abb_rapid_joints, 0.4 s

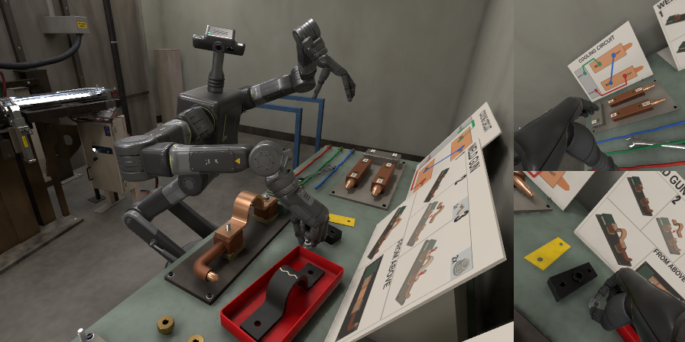R joints 134 86 -120 95 82 -59 17, 501 -524 15, 0 0 -100, 99 -11 0, 4, tips 15 32 124, 16 59 125, 7 44 72, -10 40 63, -21 39 57. L joints 119 3 -60 79 66 -114 66, 502 -45 267, 0 0 -100, -100 0 0, 96, tips 15 12 123, 21 -106 124, 4 -106 125, -13 -107 122, -28 -104 102. Torso joints 183. Base. Camera 538 -1095 437, -25 88 -40, 96 28 1
T_ROB_R: MoveAbsJ [134.2,86.4,-119.9,95.2,82.2,-59.3,17.1], vmax, fine, tool0;
T_ROB_R: g_MoveTo 4.5;
T_ROB_R: Set_thumb [15.3,32.2,123.9];
T_ROB_R: Set_index [16.0,59.3,125.0];
T_ROB_R: Set_middle [6.6,44.0,71.9];
T_ROB_R: Set_ring [-9.7,40.1,63.2];
T_ROB_R: Set_little [-20.8,39.0,57.1];
T_ROB_L: MoveAbsJ [119.0,2.9,-59.7,79.3,65.5,-113.9,66.5], vmax, fine, tool0;
T_ROB_L: g_MoveTo 96.0;
T_ROB_L: Set_thumb [15.0,12.0,123.1];
T_ROB_L: Set_index [21.1,-105.6,124.2];
T_ROB_L: Set_middle [4.0,-106.2,125.3];
T_ROB_L: Set_ring [-12.5,-106.9,121.5];
T_ROB_L: Set_little [-28.1,-104.4,102.2];
Set_torso [182.6];
Set_base [0.0,0.0,0.0];

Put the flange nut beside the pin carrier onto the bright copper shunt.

T_ROB_R: MoveAbsJ [136.0,85.9,-117.1,94.5,83.4,-63.4,15.6], vmax, fine, tool0;
T_ROB_R: g_MoveTo 0.0;
T_ROB_R: Set_thumb [16.2,43.2,120.4];
T_ROB_R: Set_index [17.9,48.2,122.1];
T_ROB_R: Set_middle [6.6,44.1,67.0];
T_ROB_R: Set_ring [-9.6,40.1,58.3];
T_ROB_R: Set_little [-20.7,39.3,53.4];
T_ROB_L: MoveAbsJ [119.0,3.0,-59.7,79.3,65.5,-113.9,66.5], vmax, fine, tool0;
Set_base [0.1,-0.1,0.0];
